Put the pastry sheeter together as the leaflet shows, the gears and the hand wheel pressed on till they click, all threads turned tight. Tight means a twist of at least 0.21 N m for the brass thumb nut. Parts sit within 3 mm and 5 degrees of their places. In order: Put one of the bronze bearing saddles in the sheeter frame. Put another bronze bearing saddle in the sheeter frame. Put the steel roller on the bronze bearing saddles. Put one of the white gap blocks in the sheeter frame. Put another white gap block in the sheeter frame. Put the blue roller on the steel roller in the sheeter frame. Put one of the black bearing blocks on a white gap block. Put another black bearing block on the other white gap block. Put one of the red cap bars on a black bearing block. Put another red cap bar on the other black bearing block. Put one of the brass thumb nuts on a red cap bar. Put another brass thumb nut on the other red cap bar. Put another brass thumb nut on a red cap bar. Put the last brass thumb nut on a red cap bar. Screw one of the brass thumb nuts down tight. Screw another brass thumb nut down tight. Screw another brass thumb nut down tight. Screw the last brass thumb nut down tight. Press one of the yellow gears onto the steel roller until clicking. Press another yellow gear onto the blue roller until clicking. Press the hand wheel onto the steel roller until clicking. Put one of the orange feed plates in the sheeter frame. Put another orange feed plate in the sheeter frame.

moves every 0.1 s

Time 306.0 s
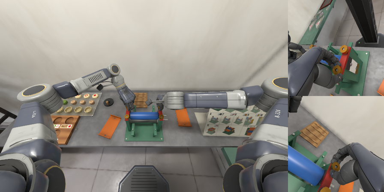C548 R524627338500600500494500600017t515531623i524561625m506566625r489543556l478542551e600554297 L473627339501600500431501573017t516468624i524436626m505436625r490458556l478458551e406568306 E500548

R502499499500512499500 L500499499501512500500
R502499499500514499500 L500499499500514500500
R502499499500514500500 L501499499500514501500e514494508
R502499498500510500500 L501499499501509501500
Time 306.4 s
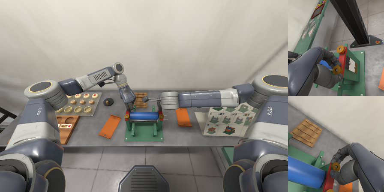C548 R523626338500600501514499599017t513531623i524560625m507566625r489543556l478542551e596554300 L473626339500600500448500585017t516469624i524436626m505436625r490457556l478458551e411566308 E500548

R503499498
Rt510531486m499480491
L500499499t498470487
R503499498499502499500 L500499499500501500500
R502499498499507500500 L500499499500506500500
